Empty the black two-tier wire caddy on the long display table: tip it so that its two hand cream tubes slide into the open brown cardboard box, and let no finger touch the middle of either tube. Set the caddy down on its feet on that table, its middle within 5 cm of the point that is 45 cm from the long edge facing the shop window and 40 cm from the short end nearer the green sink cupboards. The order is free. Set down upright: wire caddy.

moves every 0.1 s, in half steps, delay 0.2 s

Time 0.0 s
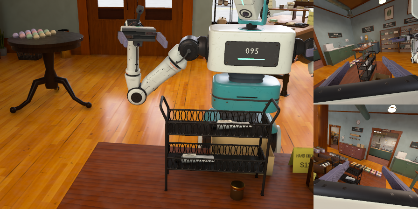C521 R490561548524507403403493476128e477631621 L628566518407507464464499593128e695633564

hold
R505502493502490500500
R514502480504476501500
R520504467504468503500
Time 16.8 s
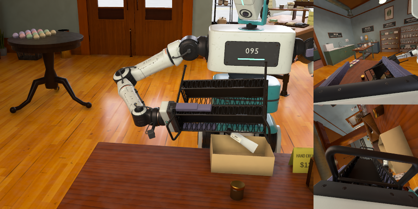C521 R548619526594488468527583549100e464613618 L628566518407507464464499593128e695633564

R500498500502500498500
hold
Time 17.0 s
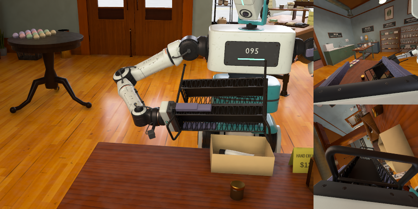C521 R548619526594488469527583549100e464613618 L628566518407507464464499593128e695633564

R500492500500500498500
R500472498488506501500
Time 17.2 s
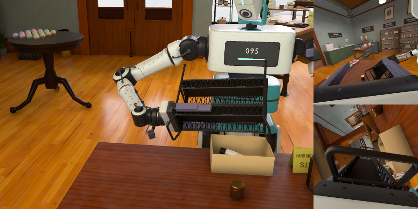C521 R548620526594488468527582550100e464613618 L628566518407507464464499593128e695633564

R499452492475510507500
R499458488471510510500
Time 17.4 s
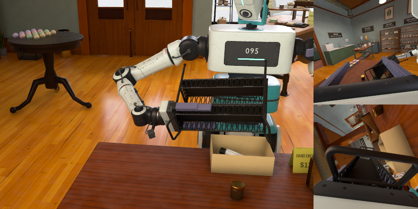C521 R548618526594488468527584548100e464613618 L628566518407507464464499593128e695633564

R496472480471510510500
R493486475471512510500
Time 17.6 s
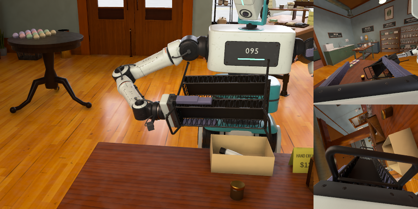C521 R548612524593489465523591534100e463611619 L628566518407507464464499593128e695633564

R490494471469512512500
R490494465469512512500
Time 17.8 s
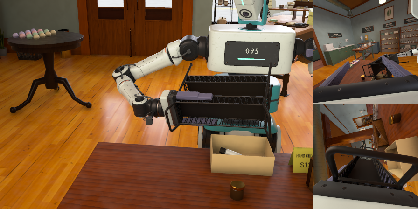C521 R547611521592490462519596522100e463612619 L628566518407507464464499593128e695633564

R489492459471512512500
R489486457473512511500
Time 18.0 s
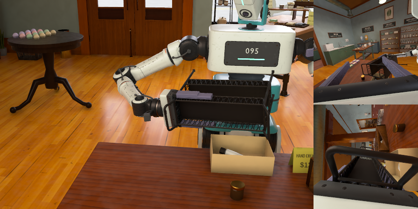C521 R546611519591491460515598512100e464613619 L628566518407507464464499593128e695633564

R486480453473512511500
R486474449473512511500
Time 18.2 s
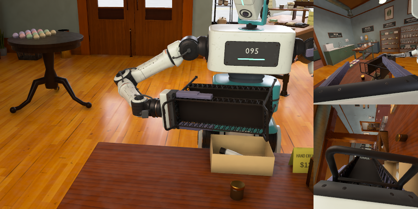C521 R545610514590492457509600500100e465615616 L628566518407507464464499593128e695633564

R485470447471512514500
R485466445471510514500
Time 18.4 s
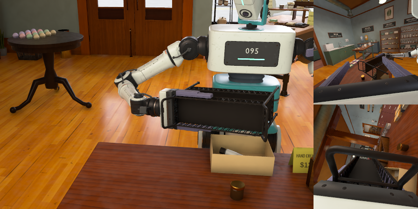C521 R543608509588492454503599488100e466617614 L628566518407507464464499593128e695633564

R485464443473510513500
R482464440474512515500
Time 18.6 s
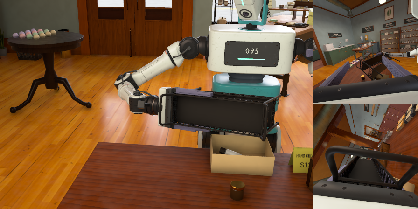C521 R541604501587493451493596474100e467618607 L628566518407507464464499593128e695633564

R482466440472512516500
R482472438472510516500
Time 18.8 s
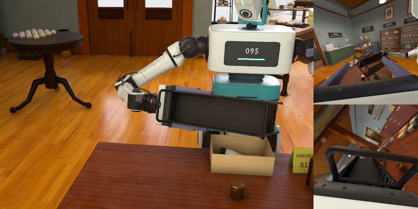C521 R539601494585495448484592465100e467618602 L628566518407507464464499593128e695633564

R482482438474510515500
R482484436474512515500
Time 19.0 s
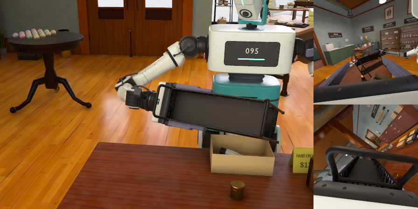C521 R537598487584495445476586455100e469618596 L628566518407507464464499593128e695633564

R482482438474512515500
R482476438474510517500
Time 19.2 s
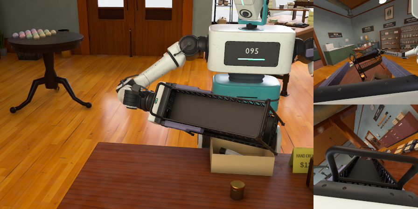C521 R535597480582496443467579448100e471619591 L628566518407507464464499593128e695633564

R482474438474510519500
R482474440472510520500
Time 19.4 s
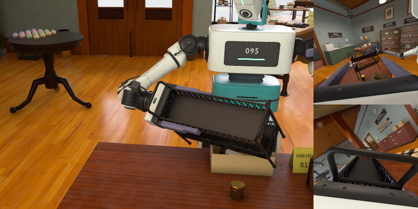C521 R533595473580497440459570441100e473618585 L628566518407507464464499593128e695633564

R483476442472510518500
R483480444474510519500
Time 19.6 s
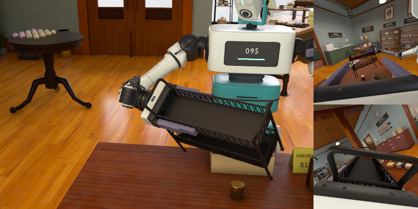C521 R531592466578498438451559436100e475617580 L628566518407507464464499593128e695633564

R483482446474510519500
R484486450474510519500
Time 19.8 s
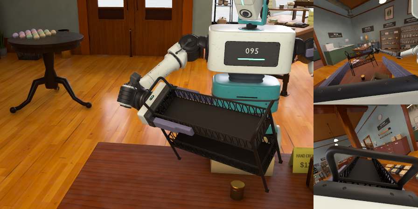C521 R529591459576498435444548432100e477615575 L628566518407507464464499593128e695633564

R486490451474510521500
R486496455477510523500
